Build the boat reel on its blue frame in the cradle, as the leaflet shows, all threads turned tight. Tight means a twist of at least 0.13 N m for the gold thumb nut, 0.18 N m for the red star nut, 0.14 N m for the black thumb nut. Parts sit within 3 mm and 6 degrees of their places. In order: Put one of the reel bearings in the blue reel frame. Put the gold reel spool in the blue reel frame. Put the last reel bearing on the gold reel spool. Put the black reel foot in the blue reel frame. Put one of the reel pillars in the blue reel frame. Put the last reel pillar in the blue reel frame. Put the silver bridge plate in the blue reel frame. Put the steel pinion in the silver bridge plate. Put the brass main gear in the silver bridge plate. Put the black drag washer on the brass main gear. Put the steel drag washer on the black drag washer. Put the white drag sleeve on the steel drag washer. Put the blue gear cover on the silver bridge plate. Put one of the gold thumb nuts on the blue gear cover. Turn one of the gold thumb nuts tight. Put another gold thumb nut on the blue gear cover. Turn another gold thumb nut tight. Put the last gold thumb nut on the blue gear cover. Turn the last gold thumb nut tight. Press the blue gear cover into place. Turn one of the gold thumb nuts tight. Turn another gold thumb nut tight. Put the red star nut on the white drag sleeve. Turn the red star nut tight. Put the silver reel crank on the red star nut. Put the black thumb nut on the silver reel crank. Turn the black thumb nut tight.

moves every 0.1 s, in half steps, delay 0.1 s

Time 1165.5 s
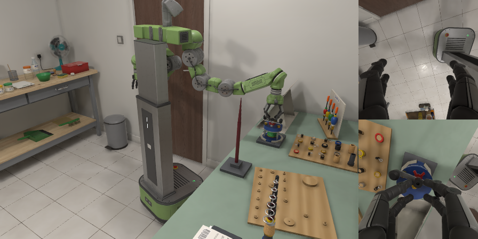C524 R634661612500600500403500524022t518481647i518519646m482519646r482481646e569624645 L407671797500600500561500421126t518574647i518426647m482426647r482574647e460630747

Rt500503500i500498500m500498500r500502500
Rt500505500i500495500m500496500r500505500
Rt500505500
Rt501500500i500496500m500496500r500504500
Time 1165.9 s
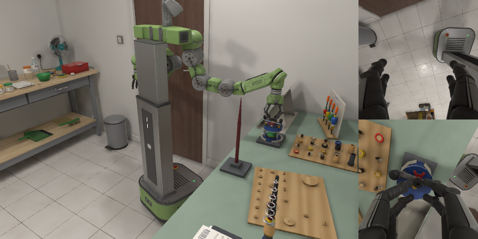C524 R634661612500600500403500525017t518483647i518517647m482516646r482485647e569624645 L407671797500600500561500421126t518574647i518426647m482426647r482574647e460630747

Rt500503499i500496499m500497499r500503499
Rt500507497i500491496m500493497r500507497
R500498500500508500500t500508497i500490496m500493497r500507497
R504498499500548500500t500509497i500490496m500493497r500507497
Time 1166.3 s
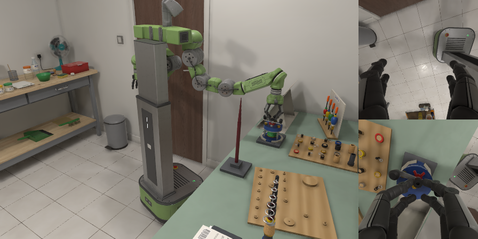C524 R634661612500600500404500526015t518484647i518515646m482510644r482491644e569624645 L407671797500600500561500421126t518574647i518426647m482426647r482574647e460630747

R511498496500592498500m500496499
R512498490500614498500i500491497m500499500r500501500
R510496487500620500500i500490496m500499500r500501500
R506496485500622500500
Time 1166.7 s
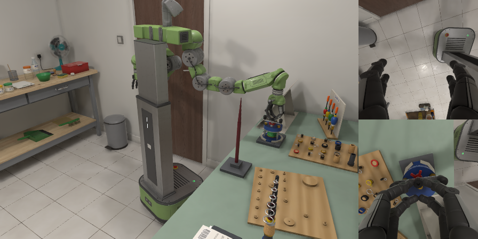C524 R636661610500600501438500578015t518485647i518516646m482508644r482493644e570620644 L407671797500600500561500421126t518574647i518426647m482426647r482574647e460630747

R502498484500620500500i500489496
R498498484500620500500
R494496483500620500500
R490496482500622500500
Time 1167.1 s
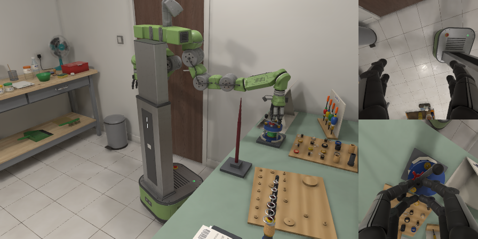C524 R637661606500600500530500595015t518485647i518516646m482508644r482493644e570613642 L407671797500600500561500421126t518574647i518426647m482426647r482574647e460630747

R488498484500620500500
R486498488500620500500
R483498491500620500500e488492500
R480498495500620500500e488500502
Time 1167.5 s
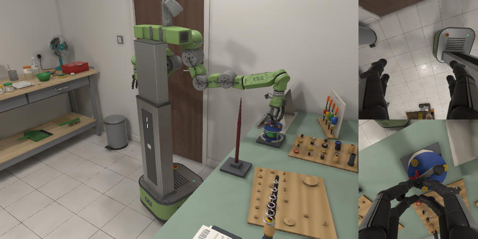C524 R634661604500600500592500539015t518485647i518516646m482508644r482493644e568609642 L407671797500600500561500421126t518574647i518426647m482426647r482574647e460630747

R480498499500620500500e486508502
R479496503500622500500e485506506
R479498505500622500500e485506506
R480498509500622500500e485504508
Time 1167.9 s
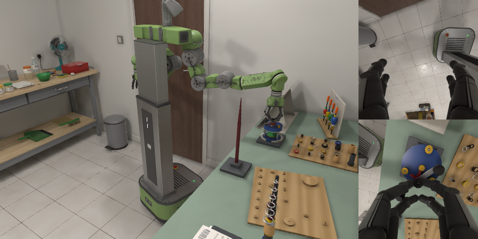C524 R631661604500600500594500465015t518485647i518516646m482508644r482493644e566610642 L407671797500600500561500421126t518574647i518426647m482426647r482574647e460630746

R484496512500620500500e486500510 Le500502500
R488496516500620500500e488502510
R489498517502622500500e490504511
R493498517502622500500e493500509 Le500502500
